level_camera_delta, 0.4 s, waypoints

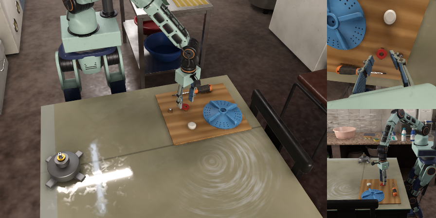R 117 953 1005, 0 100 1, -78 1 -63, 58. Base. Camera 1009, 1 71 71, 100 -2 0

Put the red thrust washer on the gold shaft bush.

R500523500500500500500 B500500500
